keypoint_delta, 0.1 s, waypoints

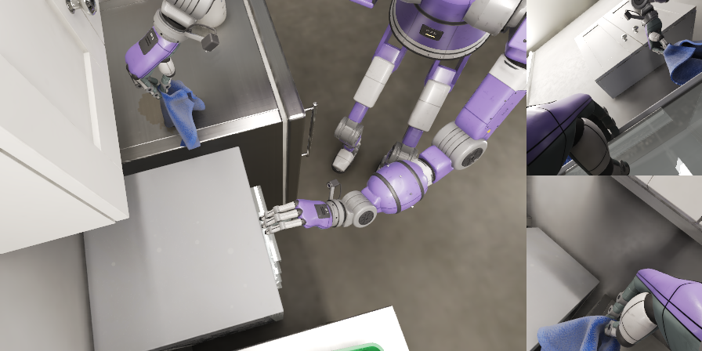R -243 654 444, -8 100 -4, -90 -9 -42, 0, tips 15 37 124, 21 50 125, 4 48 125, -12 47 122. L -27 865 224, -93 28 -25, 27 96 7, 40, tips 15 -19 125, 21 -74 125, 4 -75 125, -12 -75 122. Camera 865, -5 93 36, 100 5 0

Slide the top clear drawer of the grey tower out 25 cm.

R563454414496500500497499498t510551462i496466478m502483488r500500500 L499499500500501500500501500t500500500i500500500m500500500r500500500
